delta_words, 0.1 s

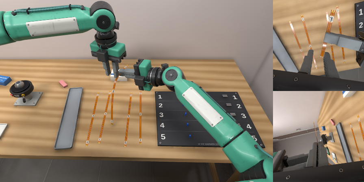R -66 451 563, -88 19 43, 17 98 -9, 1. L -100 429 535, 2 100 -1, 90 -2 -43, 24. Camera 610, -2 70 71, 100 2 0

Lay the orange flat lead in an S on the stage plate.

R right 21 up 2 near 3 tipnear 3 cw 2 tipright 6 close 1 L left 15 up 16 away 3 tipnear 1 cw 2 tipright 4
